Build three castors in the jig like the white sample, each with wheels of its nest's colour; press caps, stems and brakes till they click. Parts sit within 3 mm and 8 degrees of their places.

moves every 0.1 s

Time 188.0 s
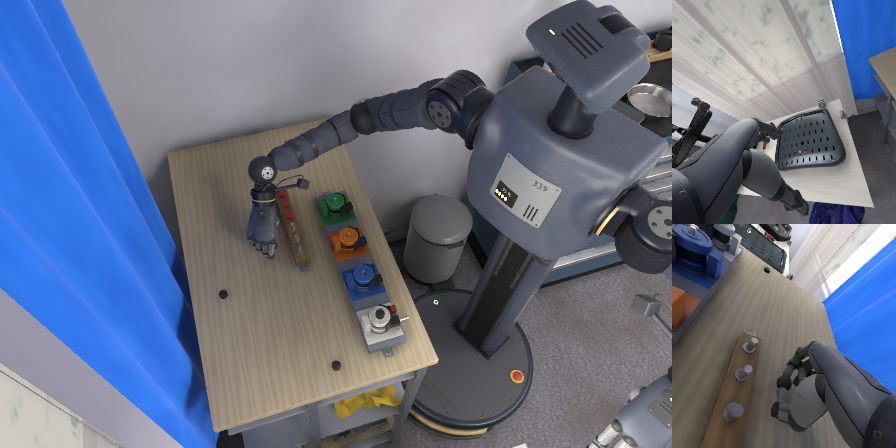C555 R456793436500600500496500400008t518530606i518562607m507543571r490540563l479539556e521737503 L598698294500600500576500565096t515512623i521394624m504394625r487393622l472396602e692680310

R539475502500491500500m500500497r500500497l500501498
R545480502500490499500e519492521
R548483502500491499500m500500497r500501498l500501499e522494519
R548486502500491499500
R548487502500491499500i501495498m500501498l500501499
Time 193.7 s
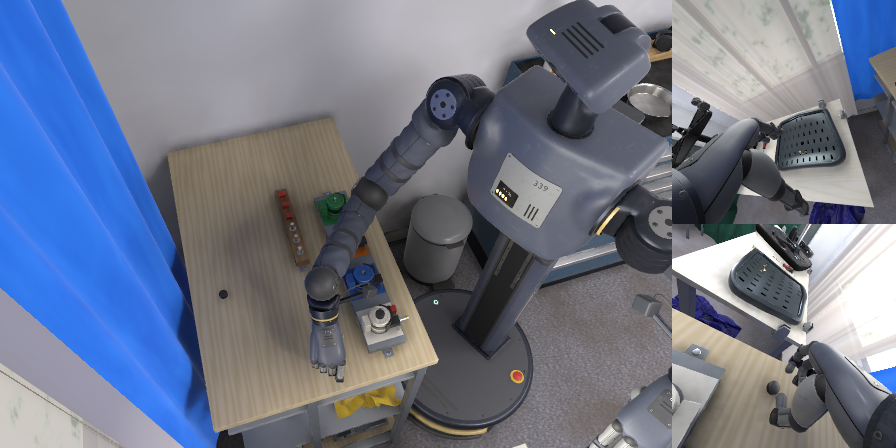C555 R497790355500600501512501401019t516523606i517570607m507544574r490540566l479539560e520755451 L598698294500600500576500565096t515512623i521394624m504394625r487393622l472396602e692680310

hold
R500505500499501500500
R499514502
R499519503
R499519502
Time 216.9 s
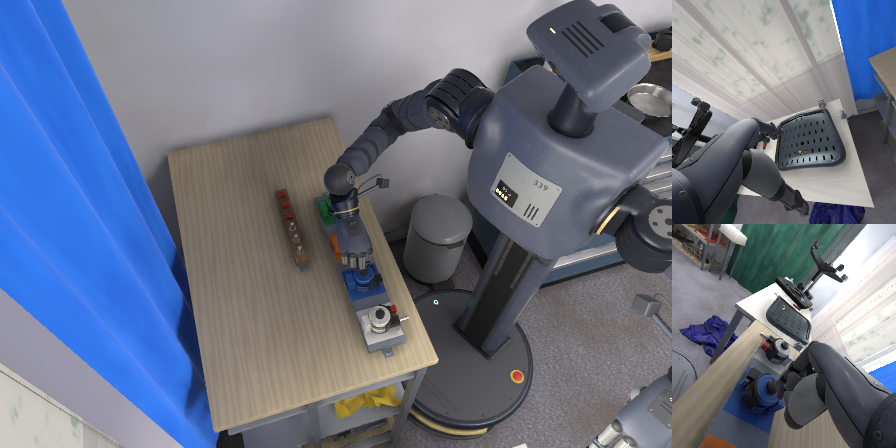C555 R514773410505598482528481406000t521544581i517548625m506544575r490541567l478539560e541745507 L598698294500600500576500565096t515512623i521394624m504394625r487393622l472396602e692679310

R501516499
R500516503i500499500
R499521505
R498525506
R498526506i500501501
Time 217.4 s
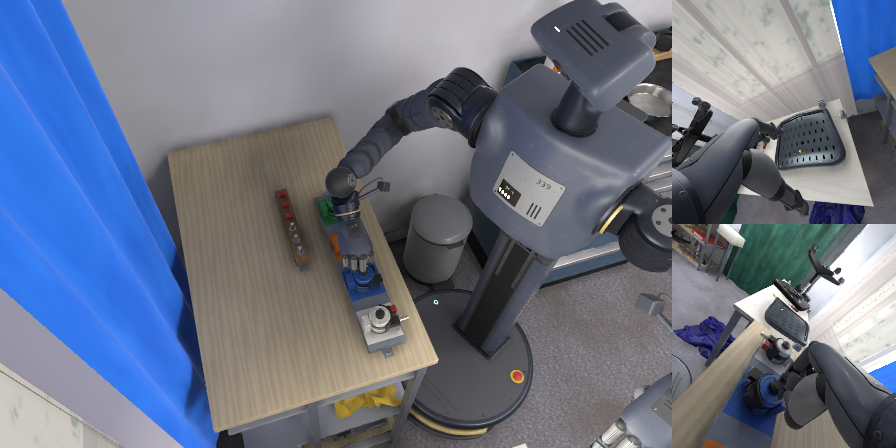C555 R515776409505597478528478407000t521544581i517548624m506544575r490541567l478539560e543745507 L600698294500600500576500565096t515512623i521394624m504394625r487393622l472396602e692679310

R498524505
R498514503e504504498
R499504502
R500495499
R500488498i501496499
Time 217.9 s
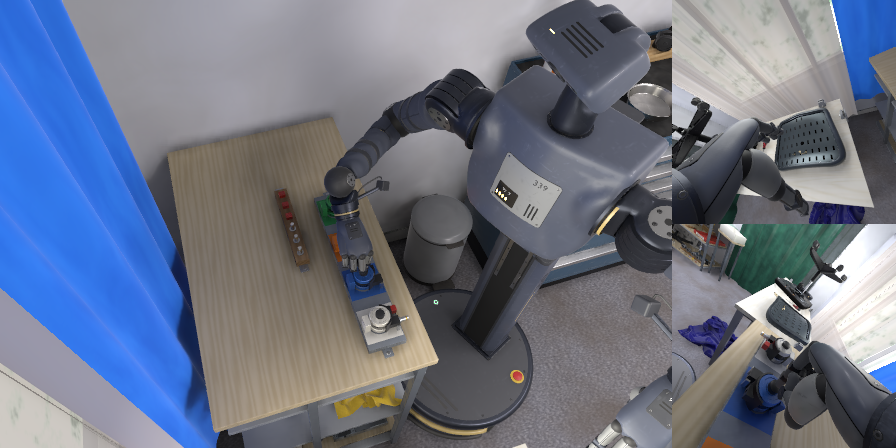C555 R515775409506598481528480406000t521544581i517549625m506544575r490541567l478539560e542746507 L598698294500600500576500565096t515512623i521394624m504394625r487393622l472396602e692680310

R501488499i500498500
hold
hold
hold
R499500500 L499501500
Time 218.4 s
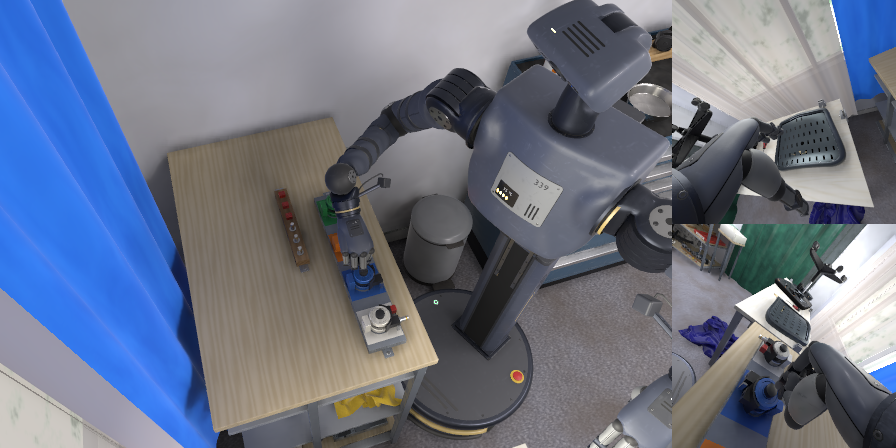C555 R515772409505598481528481406000t521544581i517546624m506544575r490541567l478539560e541745507 L598698294500600500576500565096t515512623i521394624m504394625r487393622l472396602e692679310

hold
R500497500 L500498500
R501491500e501492500 L501491500e500491500
R500484500e502484500 L500484500e501483501
R500482500e502480500 L500482500e501479501
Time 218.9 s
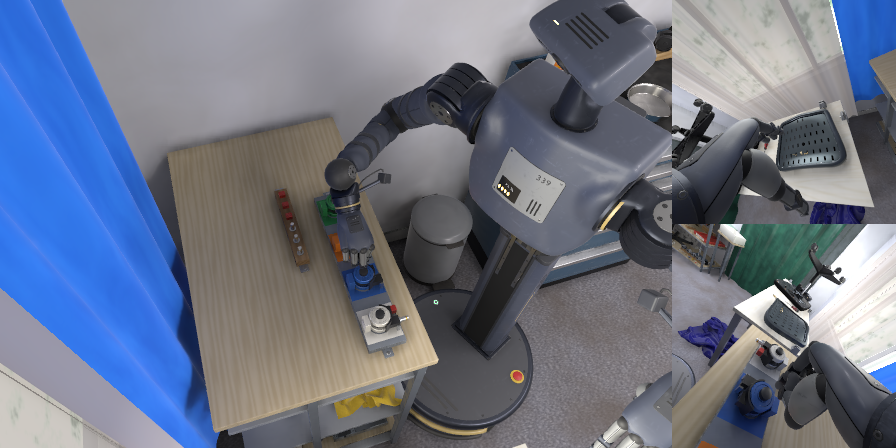C555 R515767409505598481528481406000t521544581i517546624m506544575r490541567l478539560e541742506 L598693294500600500576500565096t515512623i521394624m504394625r487393622l472396602e692676310

R500487501e501485500 L500486501e501484501
R500494500e501493500
R500499500
hold
hold
hold
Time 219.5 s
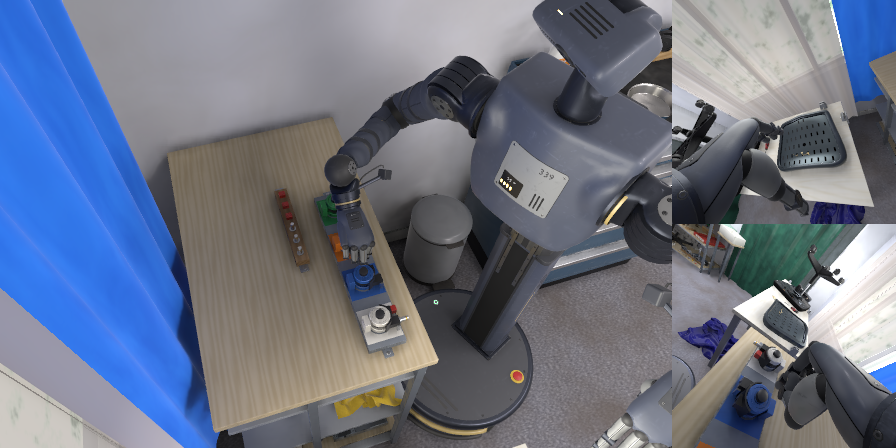C555 R515764409505598481528481406000t521544581i517546624m506544575r490541567l478539560e541738506 L598691294500600500576500565096t515512623i521394624m504394625r487393622l472396602e693671310

Ri500502501
Rt499501508i498510503
Rt497492529i497529505
Rt495468542i497546502
Rt495449533i499547497l501500500
Rt497453515i501532495
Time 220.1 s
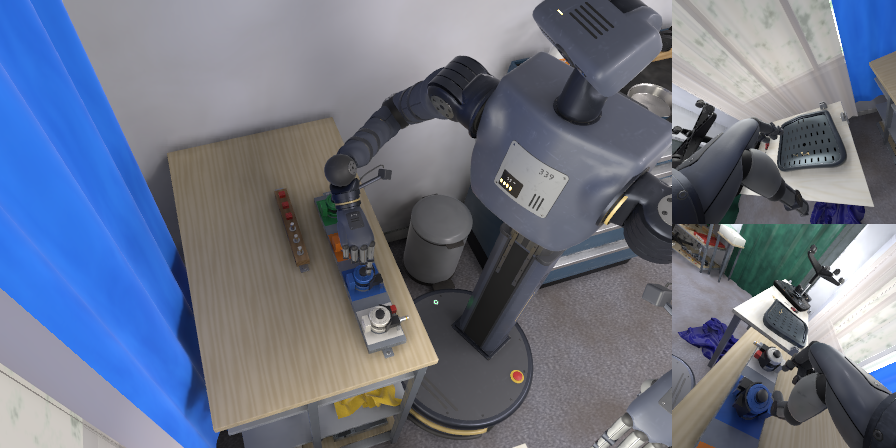C555 R515764409505598481528481406021t517528617i514583629m506544575r490541567l478539560e541738506 L598691294500600500576500565096t515512623i521394624m504394625r487393622l472396602e693671310

Rt499471500i501515496
hold
hold
hold
hold
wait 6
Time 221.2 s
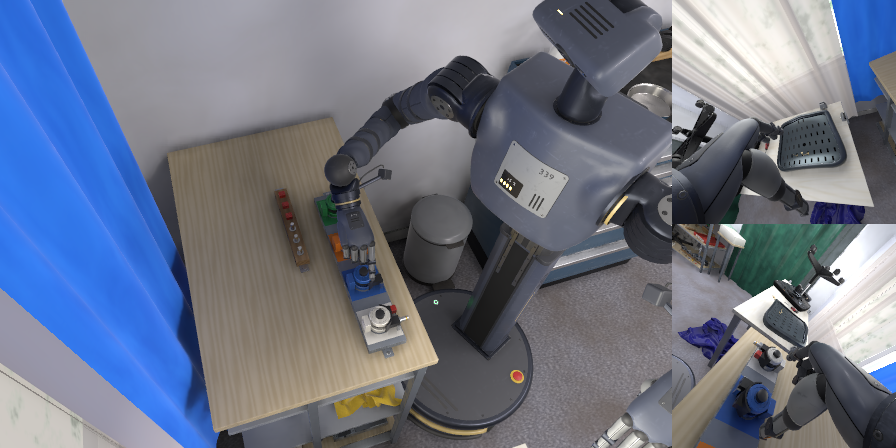C555 R515764409505598481528481406071t516488623i515605624m506544575r490541567l479539560e541738506 L598691294500600500576500565096t515512623i521394624m504394625r487393622l472396602e693671310

R494495508t500511502i500495502
R486492517t500516500i500488501
R477497528t500517496
R470505537501500499500t500513490i500489496
R467510541t500512484i500489488e502489512
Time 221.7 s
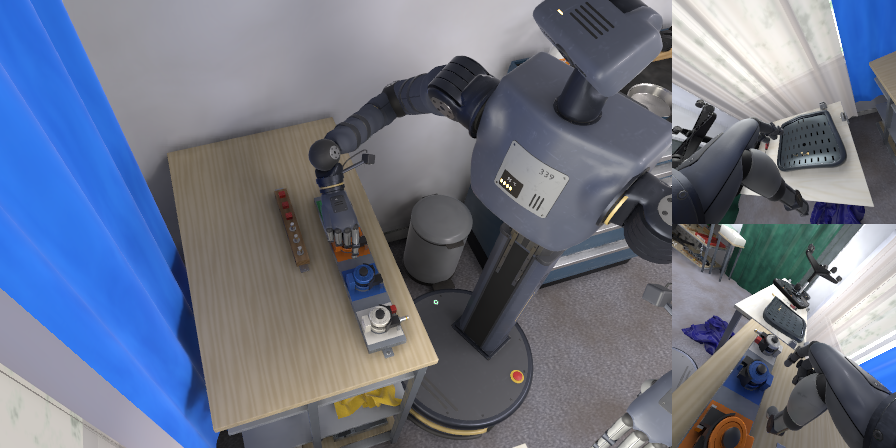C555 R504764422506598482528481406042t516509617i515589623m506544575r490541567l479539560e541732512 L598691294500600500576500565096t515512623i521394624m504394625r487393622l472396602e693671310

R466512542501500499500t501511487i501487483e501492508
R467513542501499499500t501513492i501489487
R467513541501499499500t501511497i501490493
R466514541501500499500t501511499i501490498
R466514542t500504500i500495500
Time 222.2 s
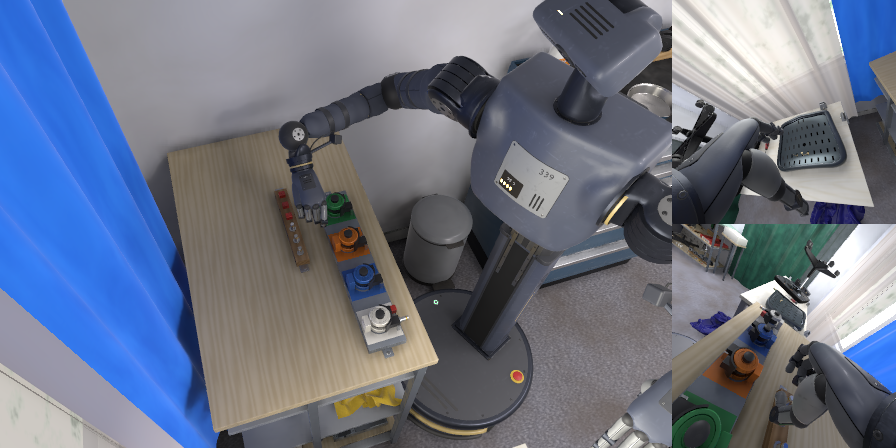C555 R488770443508598482528481406018t517525607i517572608m506544575r490541567l479539560e540728515 L599691294500600500576500565096t515512623i521394624m504394625r487393622l472396602e693672310

R466513542502500499500t499498499i500499499m500500499r500500498l500500499
R466513542t499494500i500497500r500500499l501500500
R466514541t501500500i500495500
R467515541501500500500t501503500
R468515539501500499500i500497500m500500501
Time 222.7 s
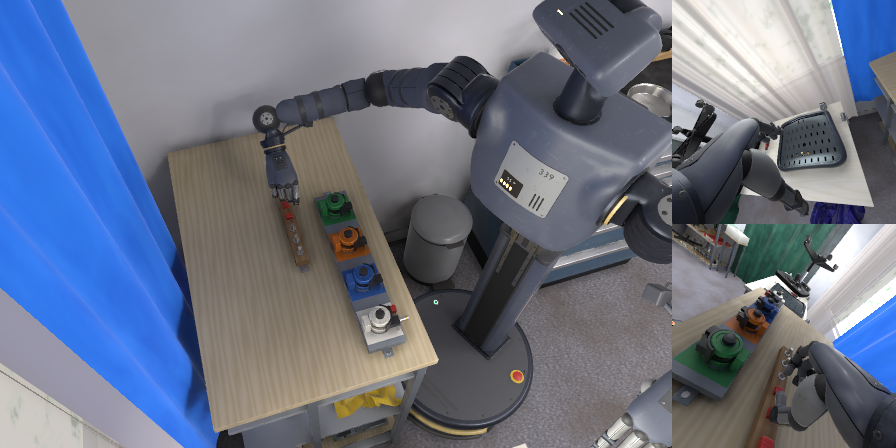C555 R468778467510598483527481406014t517526606i517566608m506543574r490540566l479539560e530725514 L598691294500600500576500565096t515512623i521394624m504394625r487393622l472396602e693672310

R471515536t500501500i500499500
R478515527502500500500t500501500i501497499m501500500l500500499
R486513517t500501500i500499500m500501500l499500500
R494508508i500498499m500501500
Rt500502500i500501500
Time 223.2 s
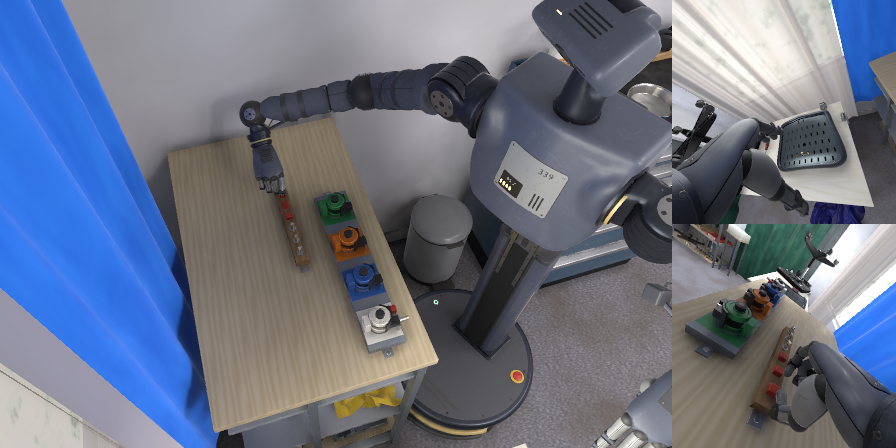C555 R460784478510598485527482405011t517528606i518564607m506544574r490540566l478539559e520723509 L598691294500600500576500565096t515512623i521394624m504394625r487393622l472396602e693672310

Rt500501500i500501500l501500500
R500500500500500500500
Rm500499500
R500500500
hold
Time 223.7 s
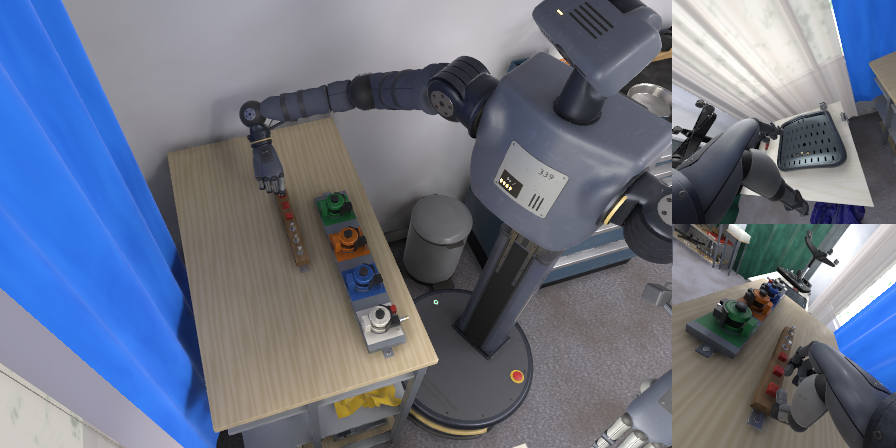C555 R460785478510598485528483405010t517529606i518565607m506543574r490540566l479539559e520723509 L598691294500600500576500565096t515512623i521394624m504394625r487393622l472396602e692672310

Re497489507
Re494480511
Re492477511
Re491476510
Re490477508
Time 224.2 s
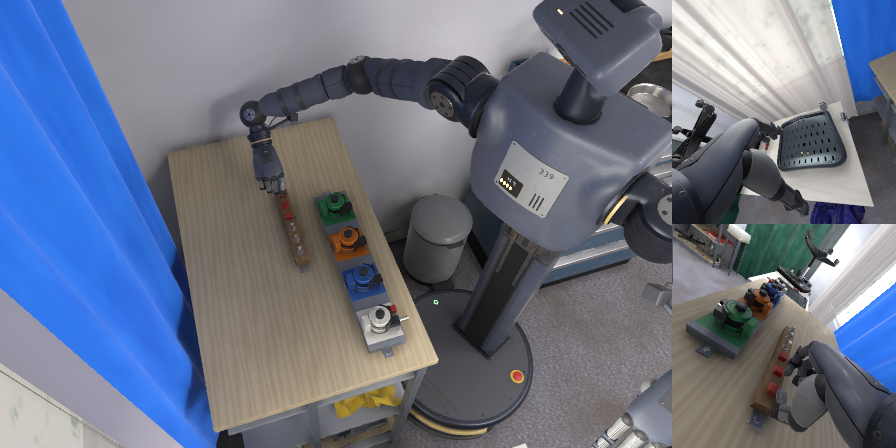C555 R460785478510598485528483405010t517529606i518565607m506543574r490540566l479539559e517714513 L598691294500600500576500565096t515512623i521394624m504394625r487393622l472396602e693671310

Re490477506
Re489480503
R500500500e490481501
Re490482500
Re490483499
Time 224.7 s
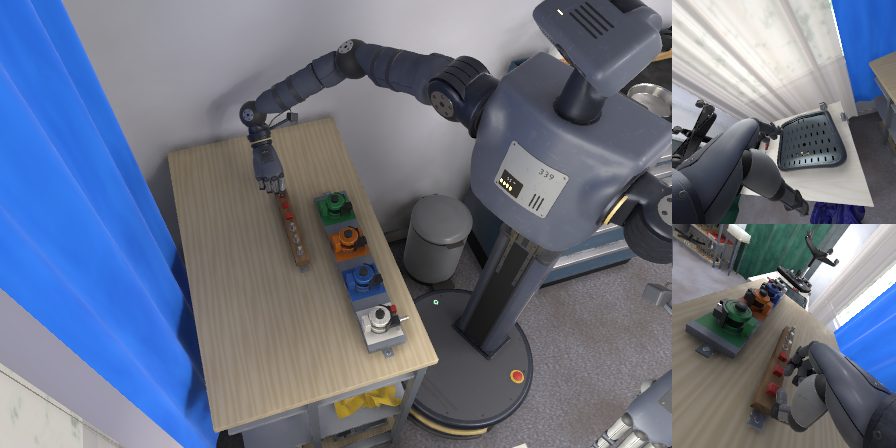C555 R460785478510598485527483405010t517529606i518565607m506543574r490540566l479539559e511703515 L598691294500600500576500565096t515512623i521394624m504394625r487393622l472396602e693672310

hold
Re497494499
hold
hold
hold
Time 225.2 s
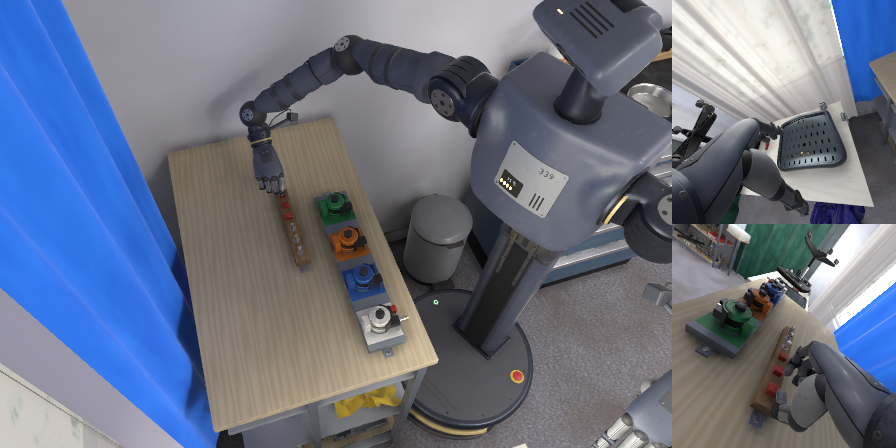C555 R460785478510598485527483405010t517529606i518565607m506543574r490540566l479539559e509699514 L598691294500600500576500565096t515512623i521394624m504394625r487393622l472396602e693671310

R500503501501499497500
R499506501502499494500
R497509500502499493500
R498510499502498492500
R499511499
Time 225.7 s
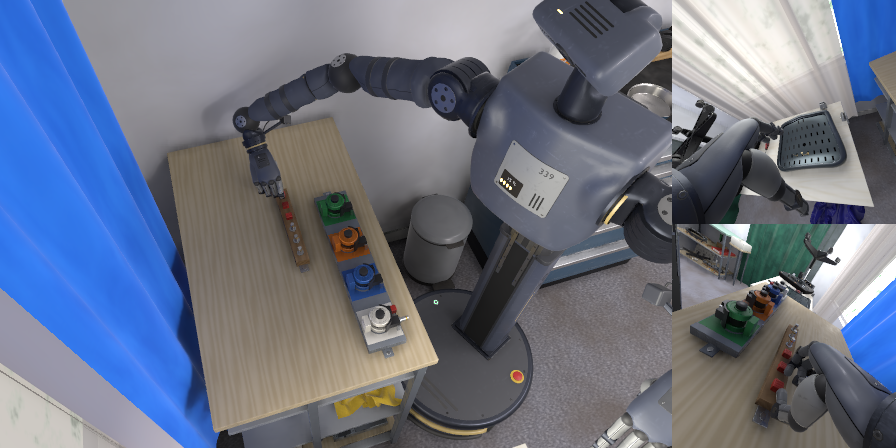C555 R460788478521597488528482406010t517529606i518565607m506543574r490540566l479539559e507708508 L598691294500600500576500565096t515512623i521394624m504394625r487393622l472396602e693671310

R500512500
R500508501501500500500
R500503500
R500500500
hold
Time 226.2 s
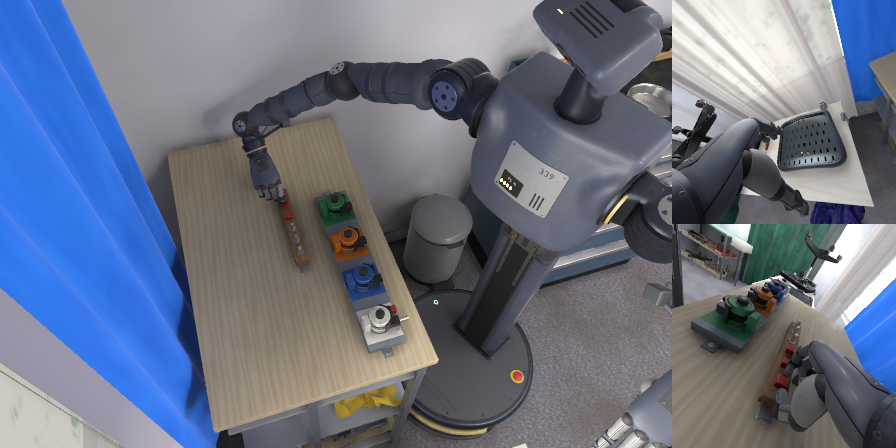C555 R460791478522597489528483406010t517529606i518565607m506543574r490540566l479539559e506711505 L599691294500600500576500565096t515512623i521394624m504394625r487393622l472396602e693671310

hold
hold
Rt500505500i500495500
hold
hold
Rt500501500i500498500
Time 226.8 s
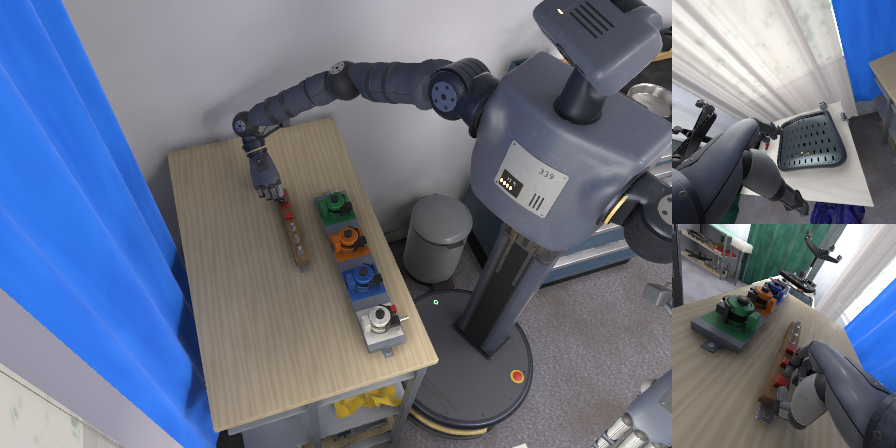C555 R460791478522597489528483406005t517532607i518561608m506543574r490540566l479539559e506711505 L598691294500600500576500565096t515512623i521394624m504394625r487393622l472396602e693671310

Rt500499499i500498499
Rt501502498i501496498m500500498r500500498l500500498
Rt501504497i501494497m500500497r500500497
Ri501495498m500500497l501500497
R500495500t500506498i501494498m500500497r500500497
R500485499m500500497r500500497l501501497
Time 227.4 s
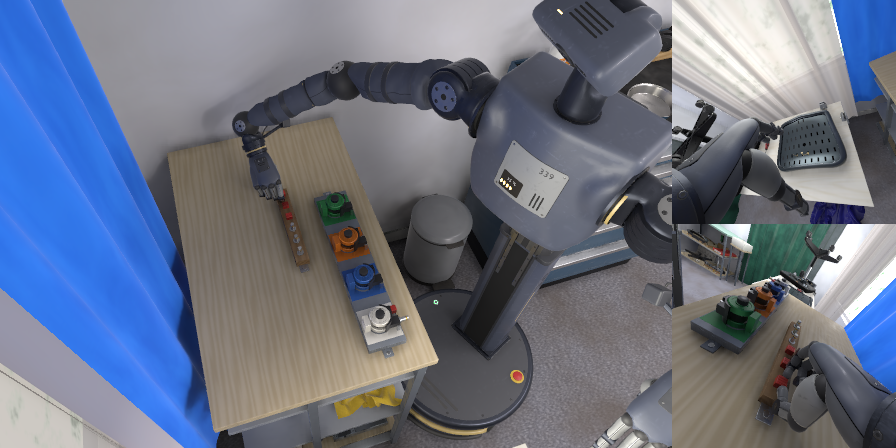C555 R460791478522597489528483406004t518532606i518560607m506543571r490540563l479539557e506710505 L598691294500600500576500565096t515512623i521394624m504394625r487393622l472396602e693671310

R503477497501502503500m500500497
R509473490501503508500m500500497r500500497l500500498e506447532
R514471485501504510500m500500497l500500498e498427525
R515479483501504509500
R514489483502503508500m500500497r500501498l500501498
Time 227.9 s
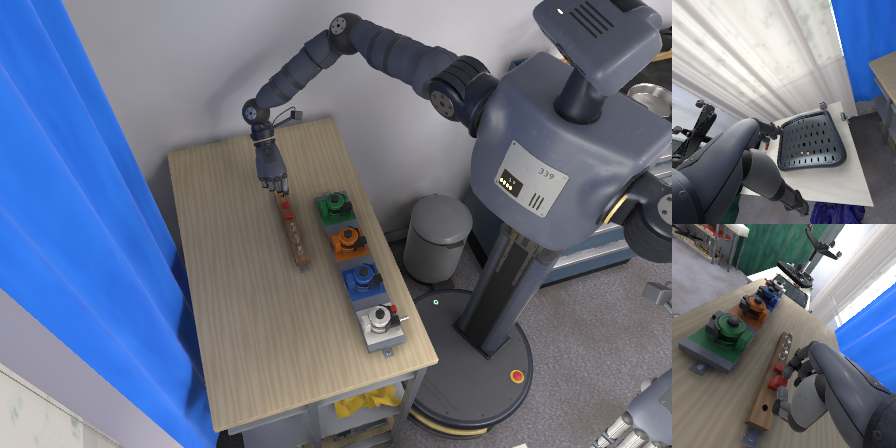C555 R463779474510599490525488404004t518532607i518559608m506543566r490540559l479540553e507683516 L599691294500600500576500565096t515512623i521394624m504394625r487393622l472396602e692672310

R513494485501502507500e498466499 Le500500501
R512494487501502507500e504476503
R518494480501502511500m500501499r500501499l500501499e509476506 Le499501500
R531494471502502515500e511474507
R539493463503503517500e512476507
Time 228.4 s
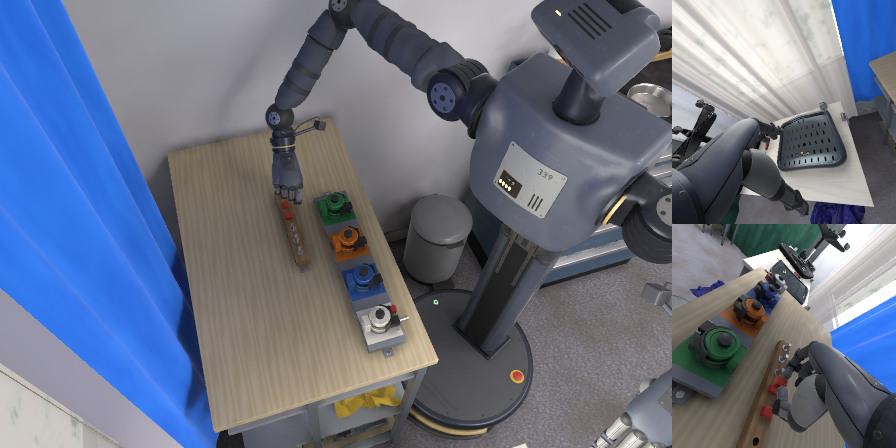C555 R472775462490599494523496403004t518532607i518560608m506544563r490542557l478541551e509667518 L598691294500600500576500565096t515512623i521394624m504394625r487393622l472396602e692672310

R541494459504503518500t501506497m500501499r499501499e506484502
R538494460503503518500
R532494464502503517500
R530496468501502515500e485504486
R532499471500500515500e489519494
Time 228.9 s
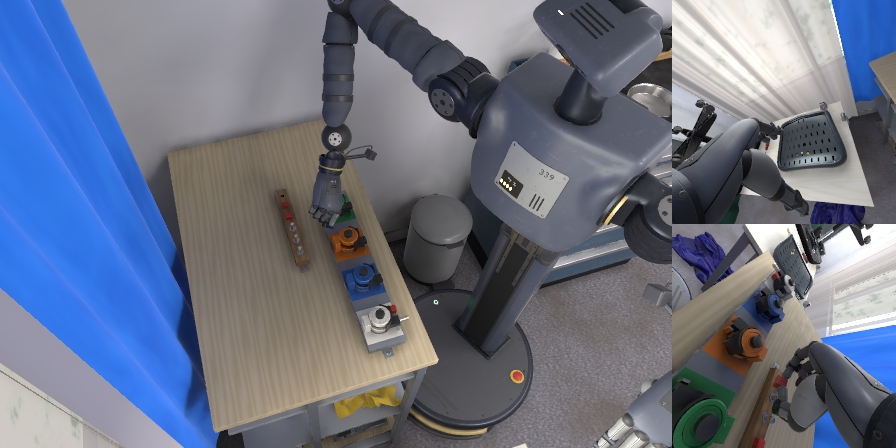C555 R489772444462593500517507402005t518532607i518560608m506545562r490542556l478542551e506662514 L599691294500600500576500565096t515512623i521394624m504394625r487393622l472396602e692672310

R534500473499499517500e496537503
R534500477496497518500
R533501481494494517500
R532503483493493517500
R532505484494493517500
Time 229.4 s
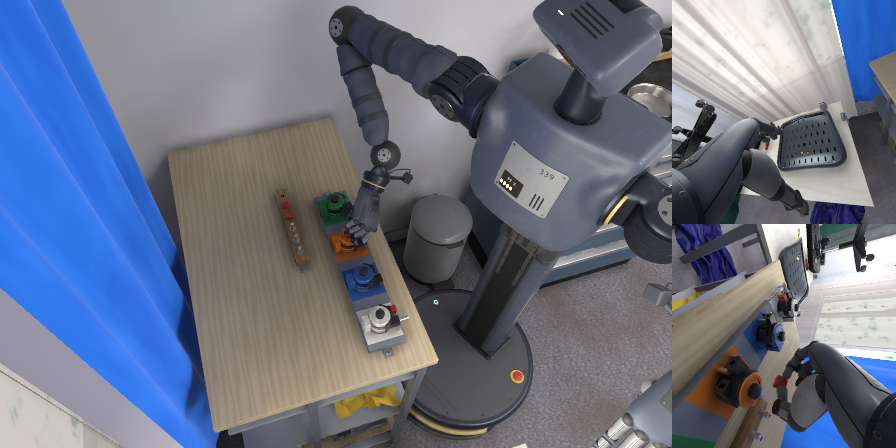C555 R508772430434575491522507403005t518533607i518560608m506545562r490542556l478542551e508685518 L599691294500600500576500565096t515512623i521394624m504394625r487393622l472396602e692672310

R532505484494493516500
R532505485493493516500
R529505487493492517500
R526507488494492517500
R521510489493493517500
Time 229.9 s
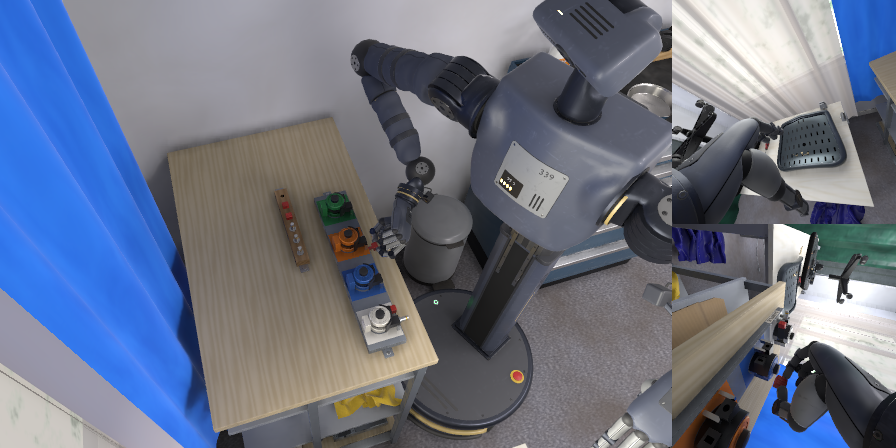C555 R523774422417549473533504406005t518533607i518560608m506545562r490542556l478542551e522709520 L599691294500600500576500565096t515512623i521394624m504394625r487393622l472396602e692672310

R516513489492493516500
R511518490492493515500
R506522491492494514500
R502520493493495511500
R499514496495496507500
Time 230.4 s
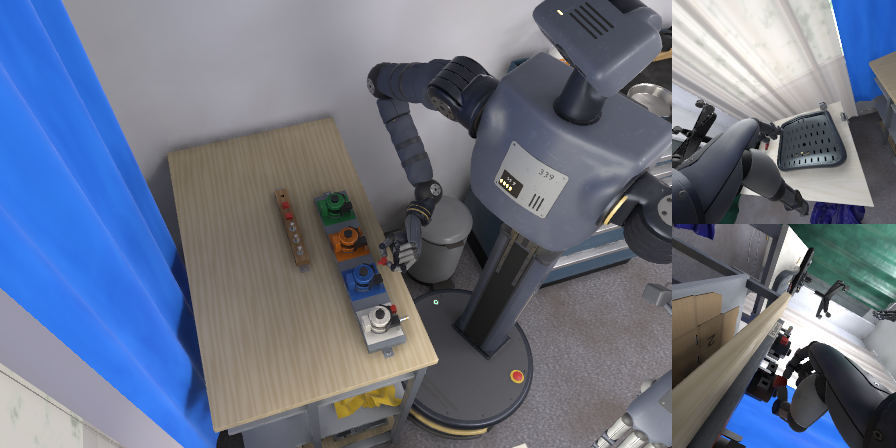C555 R528782416411521459542501409005t518532607i518560608m506545562r490542556l478542551e532723517 L598691294500600500576500565096t515512623i521394624m504394625r487393622l472396602e692672310

R498507498
R499503499499500501500
hold
hold
hold
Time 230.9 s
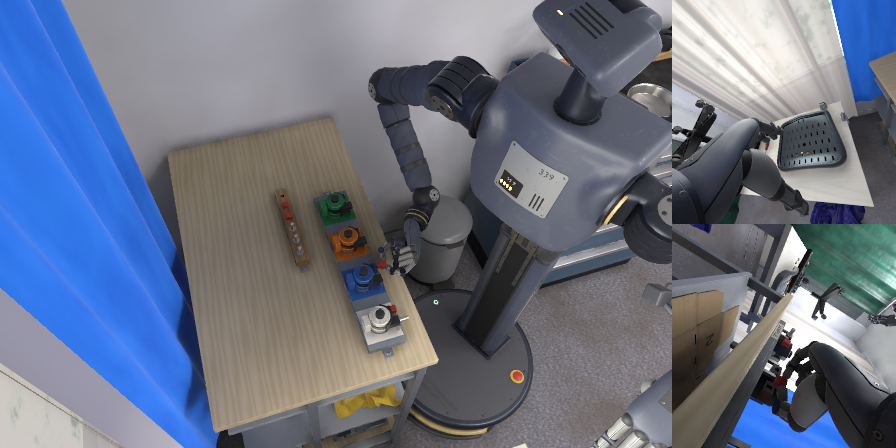C555 R528784416411517458543500410005t518532607i518560608m506545562r490542556l478542551e533724516 L599691294500600500576500565096t515512623i521394624m504394625r487393622l472396602e692672310

R500502500500501500500
R500504500499503500500
R500505500498504499500
R500504500498504499500
R499503499499503500500
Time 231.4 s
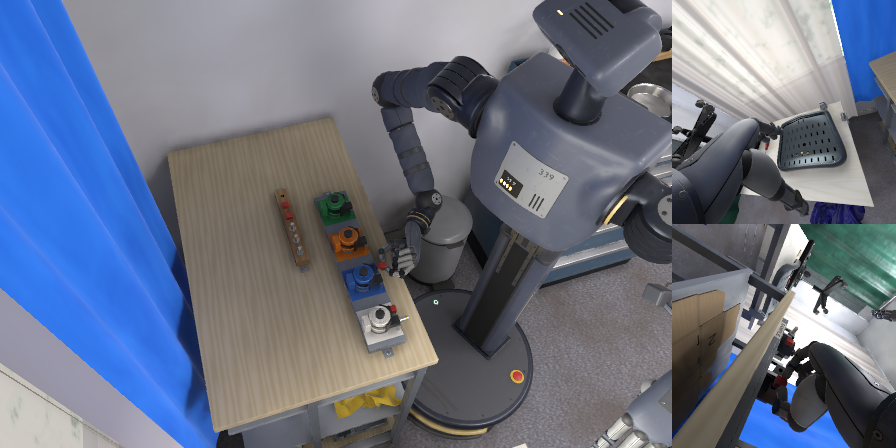C555 R527786416409517462538498408005t518532607i518560608m506545562r490542556l478542551e535727515 L599691294500600500576500565096t515512623i521394624m504394625r487393622l472396602e692672310

R497502499500502500500
R497501499
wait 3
R500500500
hold
hold
R499500500
R499499499500501499500
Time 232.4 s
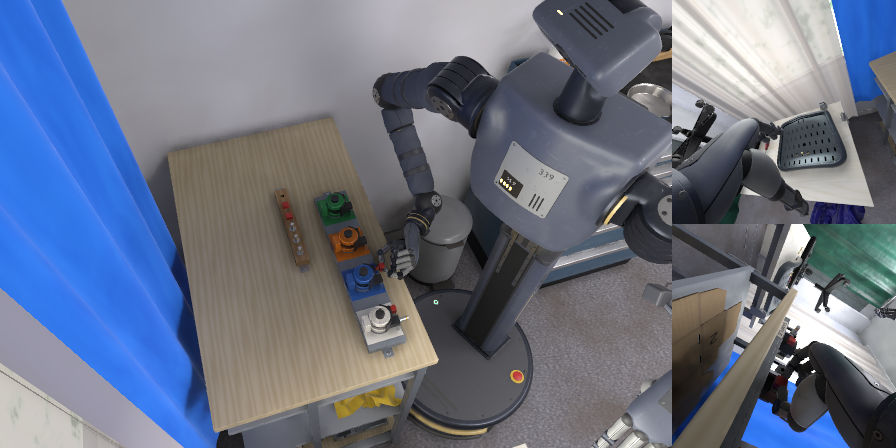C555 R526786416409517463537498407005t518532607i518560608m506545562r490542556l478542551e536728514 L598691294500600500576500565096t515512623i521394624m504394625r487393622l472396602e692672310

R498499499
R499499499499501499500
R497499499499501499500
R495500498
R495500498500498500500
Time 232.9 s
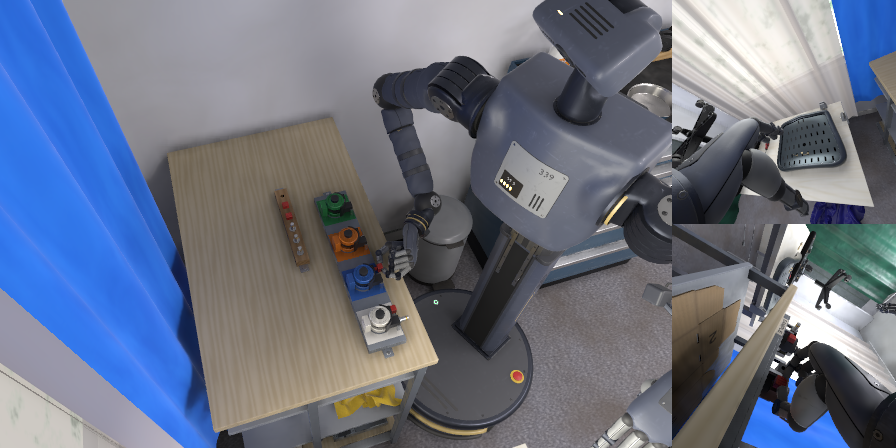C555 R525786415408519465535496407005t518532607i518560608m506545562r490542556l478542551e536728514 L599691294500600500576500565096t515512623i521394624m504394625r487393622l472396602e692672310

R495500499501496500500
R496500500500492500500
R496500500500489500500
R496500499500489500500
R497500499500492500500
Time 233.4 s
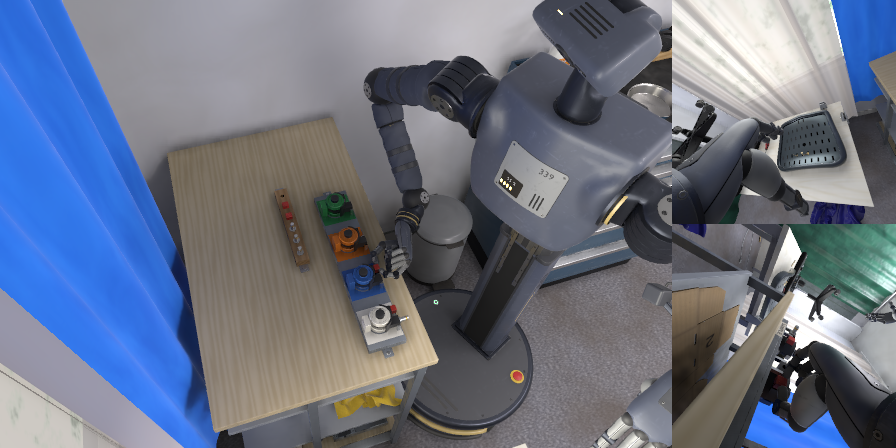C555 R523786414414519452549497413005t518533606i518560608m506545562r490542556l478542551e529723515 L598691294500600500576500565096t515512623i521394624m504394625r487393622l472396602e692672310

R498500499500496500500
hold
hold
hold
hold
Rt500503499i500497499
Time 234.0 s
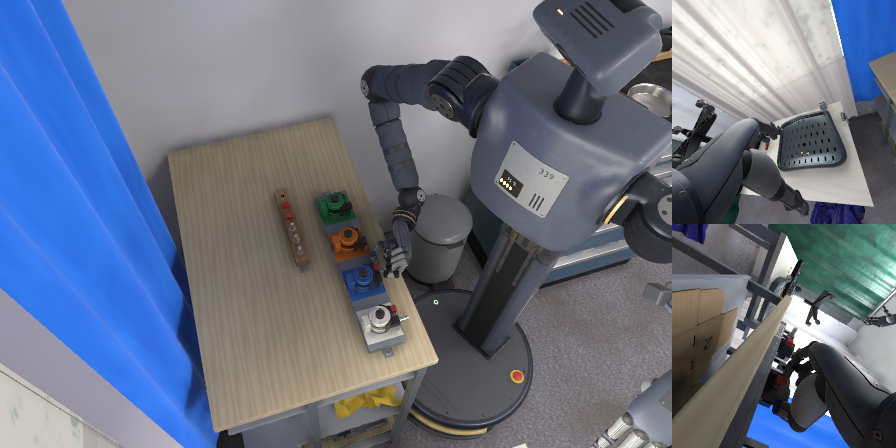C555 R523786414416519449552497414005t517533606i518560608m506545562r490542556l478542551e527722515 L599691294500600500576500565096t515512623i521394624m504394625r487393622l472396602e692672310

Rt500499500i500499500
Rt500498500i500501500
Rt500497501i500503500
Rt500496501i500504500
Rt500497500
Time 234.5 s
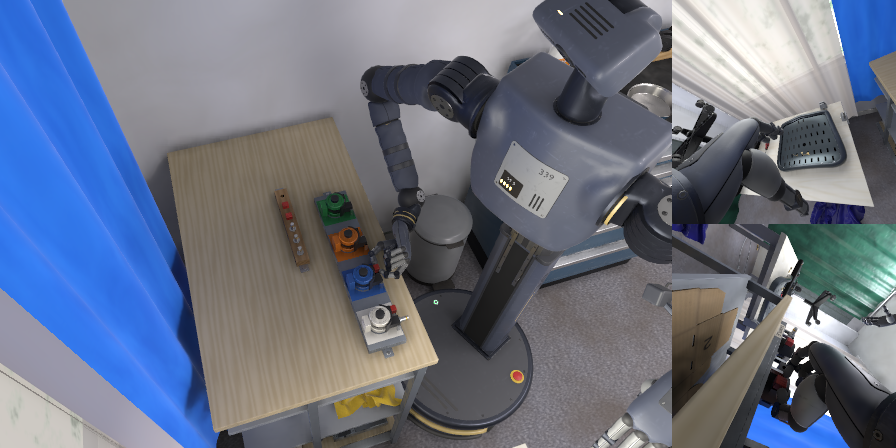C555 R523786414416519449552497414010t517529607i518562608m506545562r490542556l478542551e527722515 L599691294500600500576500565096t515512623i521394624m504394625r487393622l472396602e692672310

Rt500499499i499503500
R499500499i499503500
R502495500500500499500
R507485503500501498500i500502501
R508476507500503495500m500499502r500499502l500499501
R503469510500506490500m500499507r500500504
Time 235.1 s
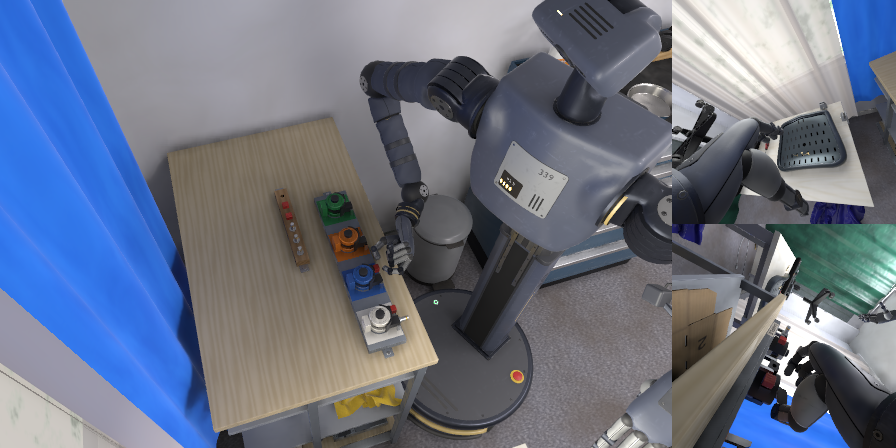C555 R524782415416521450551496414012t517528606i518566608m506545562r490542556l478542551e527718517 L598691294500600500576500565096t515512623i521394624m504394625r487393622l472396602e692672310

R488471511501507486500i500499500m500499509r500499503l501498505
R468481510501508485500m500499507r500499506l501499504
R454490509501509485500m500500505
R448493511500509485500m500500503r500499505l500500502
R452495513500508485500r500500502l500500502
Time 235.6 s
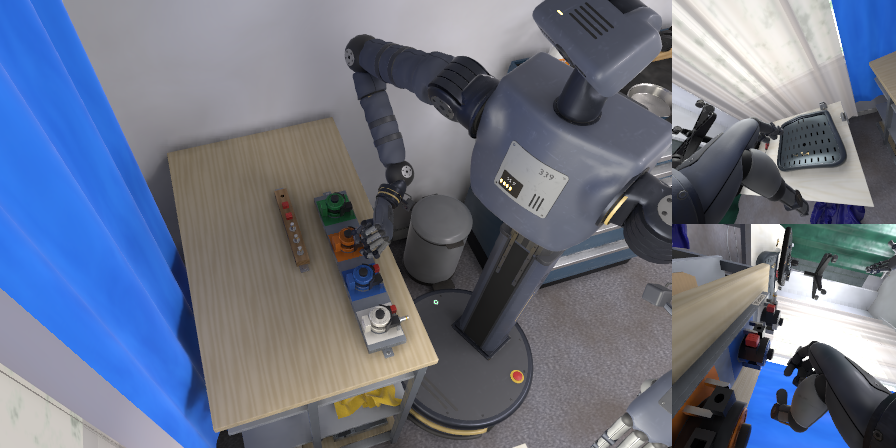C555 R508772422419545463534485407011t517528606i518565608m506543573r490540564l478540556e516700519 L598691294500600500576500565096t515512623i521394624m504394625r487393622l472396602e692672310

R463498514501509485500r500500502
R473499513501509485500m500500501l500500502
R479499511501509484500
R480500511501509484500
R480501512501510484500l501500501
